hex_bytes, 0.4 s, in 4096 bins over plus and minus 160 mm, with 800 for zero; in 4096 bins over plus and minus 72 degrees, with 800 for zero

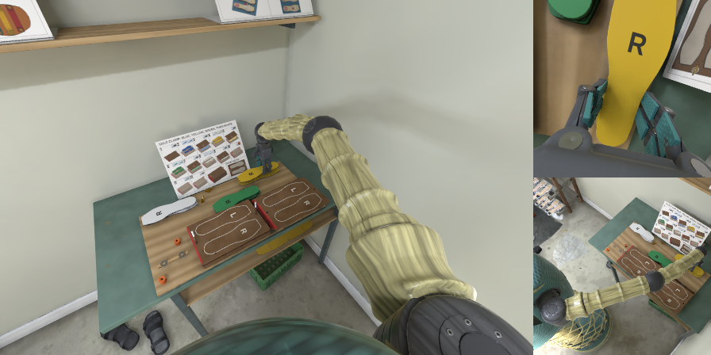R -17 787 942, 0 100 0, -49 0 87, 57. Base. Camera 844, 0 68 74, 100 0 0

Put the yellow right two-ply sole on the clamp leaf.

8087F031C80080080085A800800800
